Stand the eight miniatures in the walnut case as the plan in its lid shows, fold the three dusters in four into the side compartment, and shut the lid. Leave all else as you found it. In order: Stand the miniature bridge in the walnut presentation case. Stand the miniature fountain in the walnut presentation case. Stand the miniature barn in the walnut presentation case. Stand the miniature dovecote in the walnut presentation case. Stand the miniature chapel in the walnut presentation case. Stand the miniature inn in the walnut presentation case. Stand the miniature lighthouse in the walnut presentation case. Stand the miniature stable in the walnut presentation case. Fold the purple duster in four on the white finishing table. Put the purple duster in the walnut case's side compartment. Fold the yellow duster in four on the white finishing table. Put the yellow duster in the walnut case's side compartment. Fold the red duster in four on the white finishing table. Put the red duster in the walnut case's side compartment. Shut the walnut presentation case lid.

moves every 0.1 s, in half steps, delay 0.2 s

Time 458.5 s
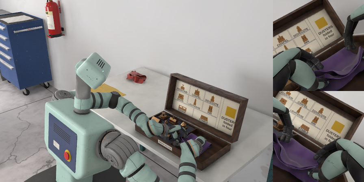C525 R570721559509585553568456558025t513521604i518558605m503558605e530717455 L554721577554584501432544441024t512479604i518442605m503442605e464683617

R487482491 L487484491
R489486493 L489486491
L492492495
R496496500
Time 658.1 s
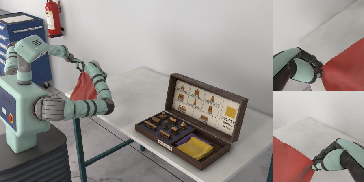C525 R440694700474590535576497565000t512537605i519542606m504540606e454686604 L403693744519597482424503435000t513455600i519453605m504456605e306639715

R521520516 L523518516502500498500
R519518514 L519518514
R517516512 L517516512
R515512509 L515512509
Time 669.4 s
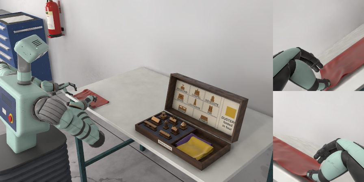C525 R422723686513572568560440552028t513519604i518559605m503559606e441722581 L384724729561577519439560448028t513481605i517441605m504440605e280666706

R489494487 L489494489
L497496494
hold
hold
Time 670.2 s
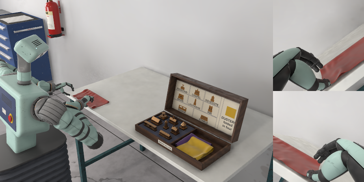C525 R419722684512573567559440554028t513519604i518559605m503559605e440722581 L382722727560578517437559450028t513481605i517441605m504440605e279663706

R513488517488488497500i500499500 L528490506501516510500
R514488519486486497500i499500500 L531488509501518514500
R516488524482482496500t500505499i500497499m500498499 L537486509501522516500t500499500i500501500m500501500
R518486528478480494500t500502500i500498500m500499500e541440532 L541486512500524518500t500498500i500501500m500501500
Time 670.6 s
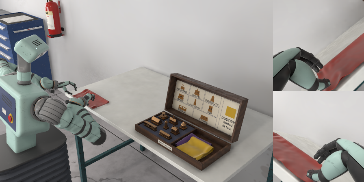C525 R421721688508578562552444564027t513520604i518559605m503559605e445717585 L388721729555583511427554457026t513480605i517441605m504441605e282662708

R519488530479478492500t500504499i500497499m500498499 L545490514502526518500t500495499i500502500m500502500
R517494530479476492500t500500501i500500501m500499500 L547492514502528518500t500498500i500501500
R517498530481476490500t500503500i500499500m500499500 L547496514504530518500t500496499i500502499m500502499
R518502528481476490500t501509498i500495499m500497499 L545498514509528517500t500491498i500505499m500503499
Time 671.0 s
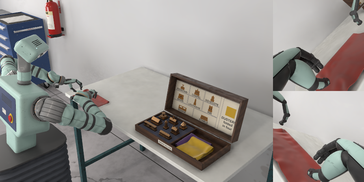C525 R425720695504587549538453580021t513523604i518556605m503557605e454704591 L397720732544590502414543474021t513477604i517443605m504443605e294657714

R518504526483476490500t500499500i500499500m500499500 L543502514509526517500t500499500i501500500m500501500
R516504524485478491500t500498500i500501500m500501500 L539504514509526517500t500495499i500503500m500502500
R514506519487480491500t499495501i500502501m500501501 L533508513507522515500t500503501i500498501m500499501
R511512515489484493500 L527512508505518510500t500504501i500499501
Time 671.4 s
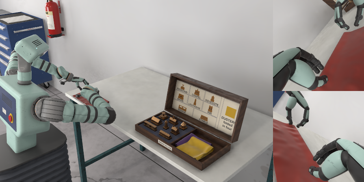C525 R429722701503593538519463591018t513525604i518555605m503556605e457692597 L406722735533594499406533495015t513473603i518445605m504445605e310650718

R509516511492490495500 L520516506503512506500
R507518507496494498500 L512520503502506504500
R504518502498496500500 L506518501502504502500
R502514500498496500500 L504514500502502502500
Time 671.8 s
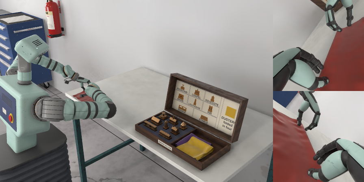C525 R431726704504595532510468594021t513523604i518556605m503556605e457688599 L411726737527596497404527505019t513476604i518444606m504444606e319652720

R502510498 L504508500
R502506498 L502506498
R500502498 L500504498500502500500
R500502498
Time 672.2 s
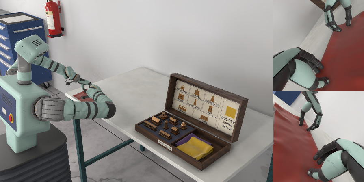C525 R431729704503595531508469595020t513523604i518556605m503556605e457689600 L412729738526597498404526506019t513476604i518444606m504444606e320654720

L502502498500500500500t500503501
hold
hold
Rt500498501 Lt499504501
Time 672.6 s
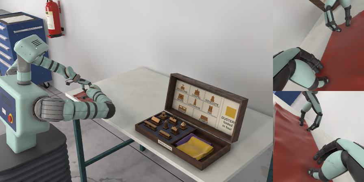C525 R431729704503595531508469595019t512524604i518556605m503556605e456689600 L412729738526597498404526507018t513475604i518444606m504444606e321654720

hold
Rt500497501 L504502500
L508502503500502500500t499504501
L514504505500504500500t499504501
R500502498500502502500 L518504506500504500500
Rt501496501 L521504508500506500500t499505501
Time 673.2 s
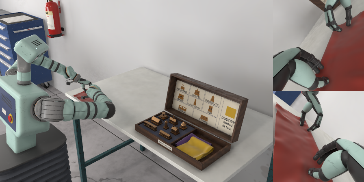C525 R431729704503595531508469595019t513524604i518556605m503556605e457689600 L413729739526597497404526508019t513476605i518444606m504444606e323654720

R500500498500502500500 L527504512502508498500
R498500498500504500500t501495501 L533504513502508498500t498504500
R494502497500506500500 L535504511500508500500t498504500
R492502497502506500500 L537504509500510500500
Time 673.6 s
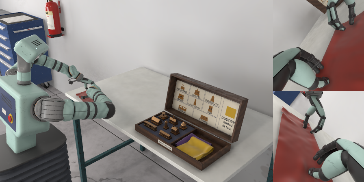C525 R431729704503595531509469595019t513524604i518556605m503556605e456689600 L418729741526597496404526513020t513477605i518444606m504444606e329657720

R492500497t501495501e496504502 L539504508500512498500
R490500495500504500500t501494501e496502504 L540504504500512498500
R488502495500506500500e494506503 L540504500500510498500
R488502495500506502500 L540504498502510500500
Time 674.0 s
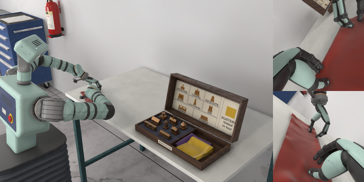C525 R430729704504595531513469594020t512524604i518556605m503556605e455690600 L426729743525597494406526521021t512478604i518444606m504444606e339661719

R488502495500506500500 L541504494502510500500t499502501
R486502497500506500500t502494501 L541504490500512498500
R486502495500506500500 L539504485500512498500
R486502495500506500500t502494501 L538504481500512500500
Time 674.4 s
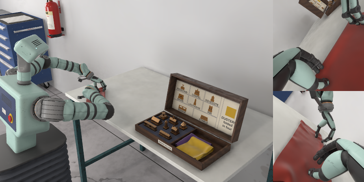C525 R428729703505595531517469594020t512524604i518556605m503556605e454691601 L435729743524597492408525529021t512478604i518444606m504444606e350665716

R484502495500506500500 L536504477500510500500t500502501
R484502495502506500500 L534504475500510498500
R484502495502506500500 L531504473500512498500t501501500
R484502495500506500500t502494501 L529506468500512498500t502501500
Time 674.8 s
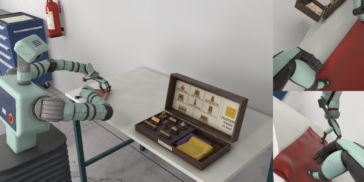C525 R425729702507595530521469593020t512523604i518556605m503556605e452693602 L443729739523597490410525537021t511478605i518444606m504444606e360668712

R482502494500506500500 L527506466500510500500
R482502494500506500500 L523504464500510500500
R484502495500506500500 L522504460500510500500t502502500
R484502495500506500500t502493501 L518504459498510498500
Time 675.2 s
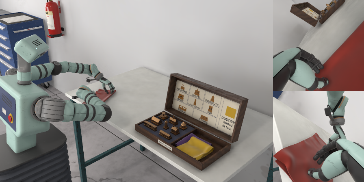C525 R421729701508595530525469592020t513523604i518556605m503556605e450696603 L449729734523597489414525544020t512477604i518444606m504444606e367671707

R484502495 L514504461498510498500
R484502495500504500500 L511502463500510500500
R484502495 L509502465500508500500t502503501
R488502495500504500500 L505502468498506500500
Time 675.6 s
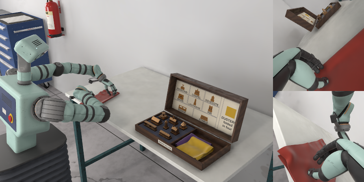C525 R418729701509595530528469591021t513523605i518556605m503556605e448697603 L453729726522597487418526550019t512476604i518444606m504444606e370671705

R490502497 L502502472498506500500
R490502497502502500500 L502502474t501503501
R492502497502502500500 L502502478500504500500t501504501
R494502497500502500500t501495501 L499504484
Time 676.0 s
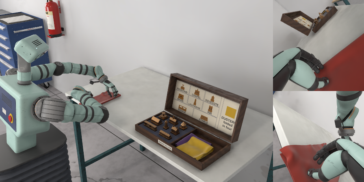C525 R416729700510595529530469590021t513522605i518556605m503556605e446698604 L454729721521597486420526554019t513476604i518444606m504444606e369669706

L499504486
R498502498
R498502498
hold
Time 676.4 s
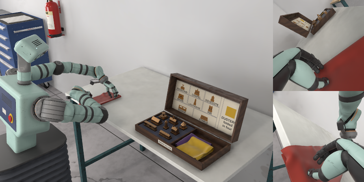C525 R415729700510595529531469590021t513522605i518556605m503556605e446699604 L455729718521597486421525556020t513477604i518444606m504444606e369669706

hold
R498498496502502500500t501495501 L498498496
R499492494502504500500 L496492496
R499484492502506500500t501496500e502496502 L494482495t501503501
R499476490502508500500 L492472497498496498500t501501501
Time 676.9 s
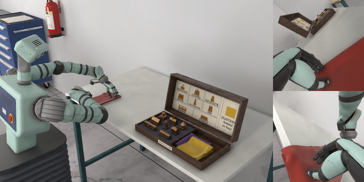C525 R415728700510595530532469589023t513521605i518556605m503556605e446699604 L455728718521597485421525556021t513478605i518444606m504444606e369668706

R499472484504510500500t499502499 L486466499498492498500t499498500
R498472480506512501500t499504500 L476462500500488498500
R502478474508512501500t499504500 L464464501500482498500
R505484470510512503500 L453468504498476498500
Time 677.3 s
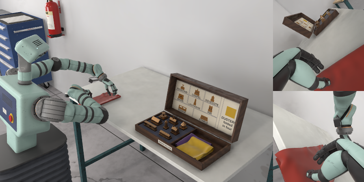C525 R415723697512594531539466586023t513520605i518556605m503556605e446700604 L452722719523596486418527551022t513479605i518444606m504444606e362661711

R505488468512512503500 L449470505496472498500
R507490466512512503500 L445470505496470496500
R507490466512510503500 L444472503498470496500
R503490468514510501500t500499500i500501500m500501500e506518476 L444474501496470496500t500501500i500499500m500499500
